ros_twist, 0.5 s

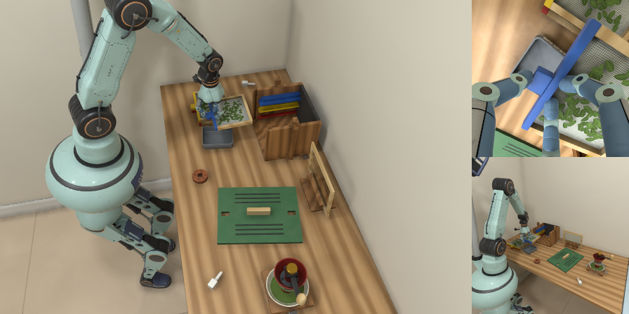R 329 200 125, 0 0 -100, 98 21 0, 29, tips 0 -30 151, 16 10 146, -16 11 146. Base. Camera 436 -863 1164, -1 63 -77, 100 1 -1

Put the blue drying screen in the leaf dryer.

twist: {linear: {x: 0.047, y: -0.110, z: 0.043}, angular: {x: -0.01, y: 0.02, z: -0.03}}
gripper: {position: 0.015}
thumb: {thumb_x: 0.000, thumb_y: 0.000, thumb_z: 0.000}
index: {index_x: 0.000, index_y: 0.000, index_z: 0.000}
middle: {middle_x: 0.000, middle_y: 0.000, middle_z: 0.000}
cmd_vel: {linear: {x: 0.000, y: 0.000}, angular: {z: 0.000}}
